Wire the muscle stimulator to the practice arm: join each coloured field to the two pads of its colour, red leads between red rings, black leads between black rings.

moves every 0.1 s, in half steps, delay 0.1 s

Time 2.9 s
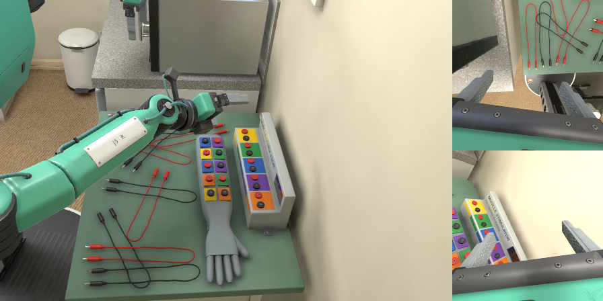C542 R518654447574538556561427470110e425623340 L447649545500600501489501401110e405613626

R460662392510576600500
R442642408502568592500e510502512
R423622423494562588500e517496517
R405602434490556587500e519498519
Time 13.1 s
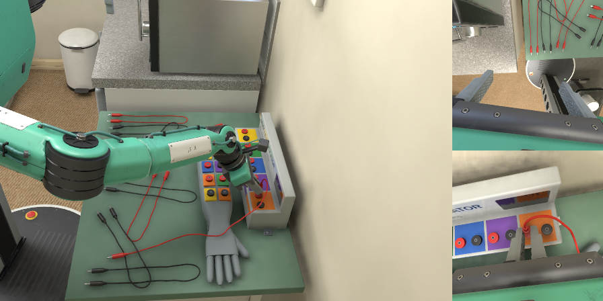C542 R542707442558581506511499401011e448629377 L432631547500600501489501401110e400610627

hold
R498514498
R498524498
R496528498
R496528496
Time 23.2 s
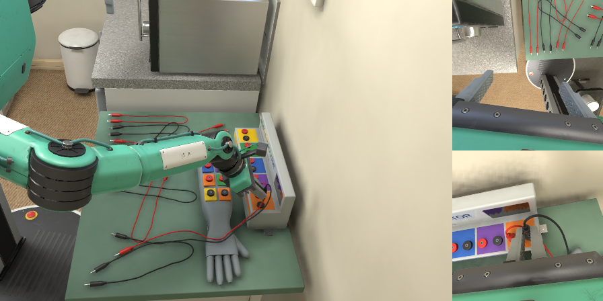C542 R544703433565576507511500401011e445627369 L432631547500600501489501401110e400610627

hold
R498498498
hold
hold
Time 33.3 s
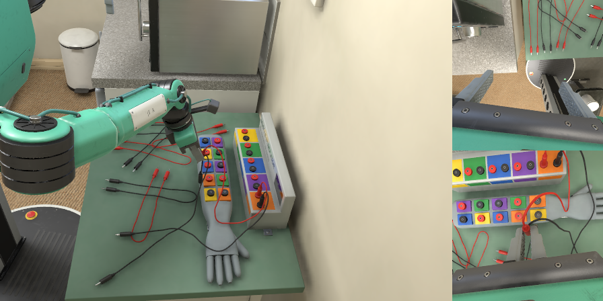C542 R502687449542590509521500402011e441610363 L432632547500600501489501401110e400610627

R523560531509512464500e519562531
R509572518507510464500e513570521 Le502496498
R498570504505508474500e507568516
R494558498501504484500
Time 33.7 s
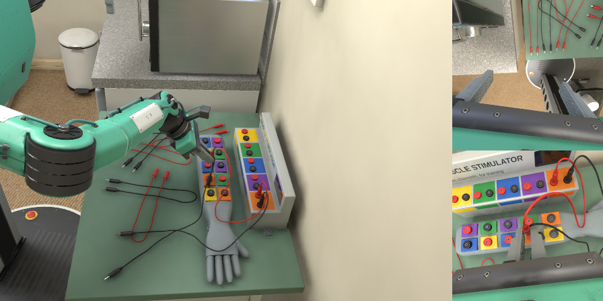C542 R508696456562578509514500401011e445621370 L432631547500600501489501401110e400609627

R496530496
R496510498500500498500
R498498498
hold
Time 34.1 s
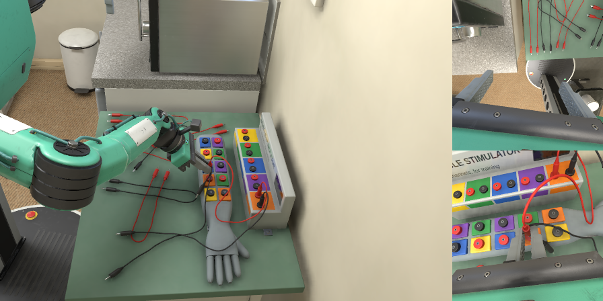C542 R508706457570571508511500401011e445629371 L432631547500600501489501401110e400609627

hold
hold
R500498496
hold
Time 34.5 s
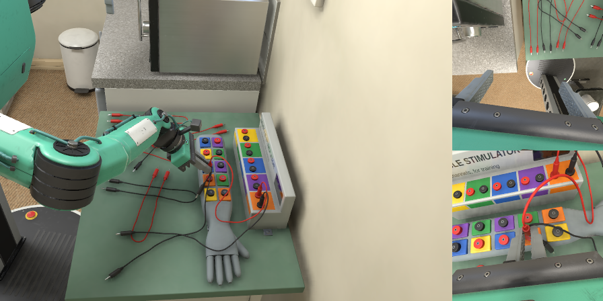C542 R508706457570571508511500401011e445629370 L432632547500600501489501401110e400609627

hold
hold
R498504498
R498510500
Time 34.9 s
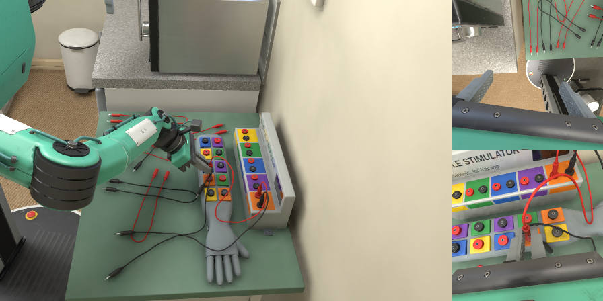C542 R508706456570571508511500401011e445629370 L432632547500600501489501401110e400609627

R496512500
R496510498
R498512498
R498514498
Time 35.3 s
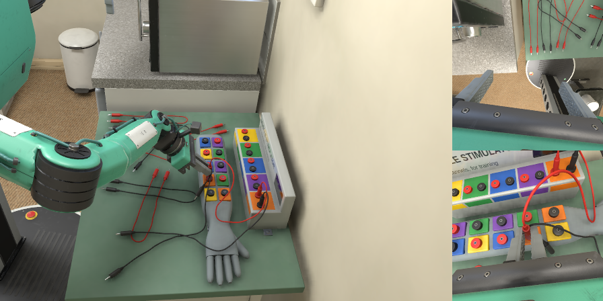C542 R508709457570571508511500401011e445630371 L432632547500600501489501401110e400609627

R498508498
hold
hold
hold
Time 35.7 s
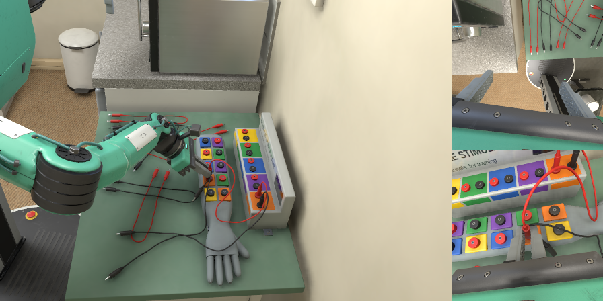C542 R508710457570571508511500401011e445632371 L432631547500600501489501401110e400609627

hold
R498512498
R498522498e502510508
R498528496e502514510
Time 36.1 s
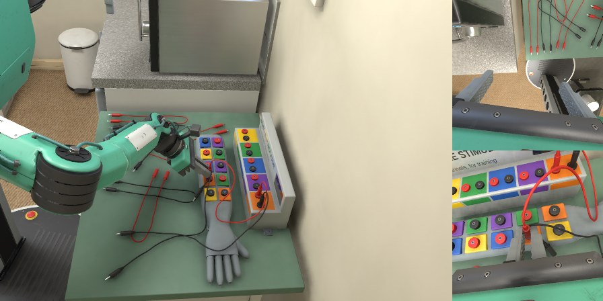C542 R508710457570571508511500401011e445632371 L432632547500600501489501401110e400609627

R496528496
R498528496
R498518496
R498508496
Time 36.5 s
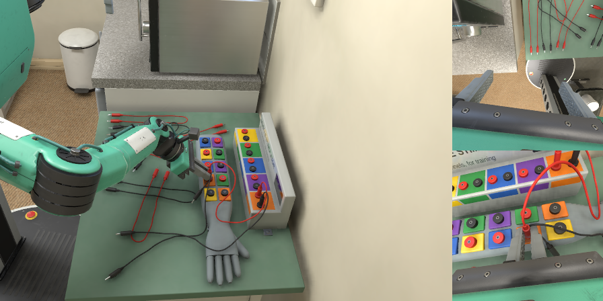C542 R508713457571569508511500401011e445634372 L432631547500600501489501401110e400609627

R498496498
R498494498
hold
hold
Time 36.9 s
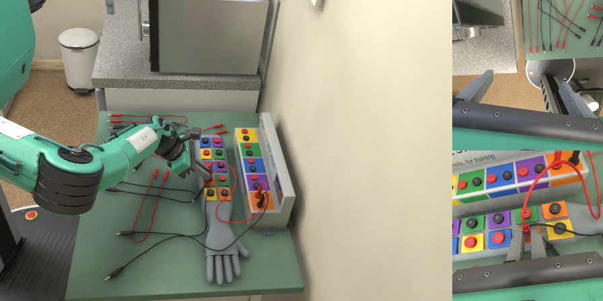C542 R508713457570571508511500401011e445633371 L433632547500600501489501401110e400610627

hold
R498494498500500498514
hold
hold
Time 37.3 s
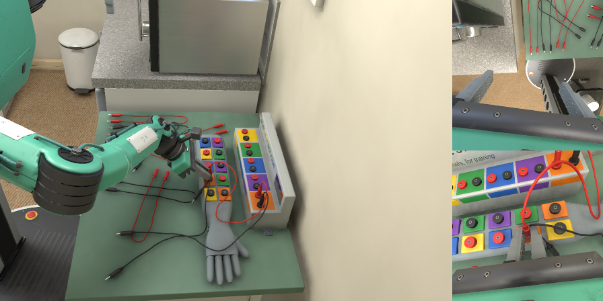C542 R508713457570571508511500401011e445633371 L432631547500600501489501401110e400609627

hold
R494496498
R480480495
R464458493e495472482
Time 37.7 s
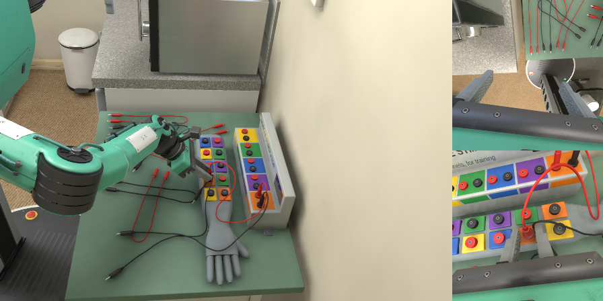C542 R508712457570571508511500401025e445633371 L432631547500600501489501401110e400609627

R452440492e495458482
R448432494
R454440494
R466454495
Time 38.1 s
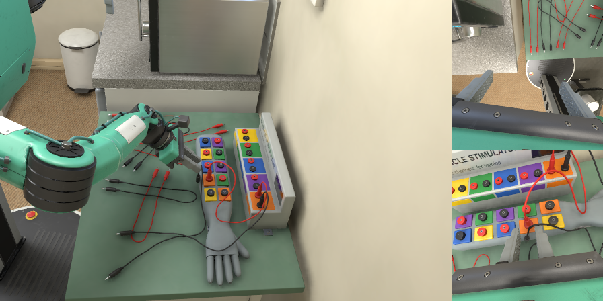C542 R499701456570571508511500401025e444626367 L432632547500600501489501401110e400610627

R480474497
hold
R498498498
hold
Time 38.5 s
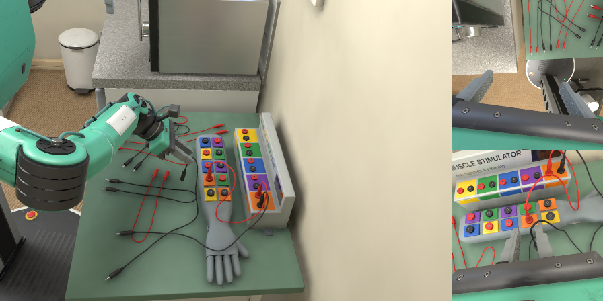C542 R495695455570571508511500401025e443622365 L432631547500600501489501401110e400610627

hold
hold
hold
hold
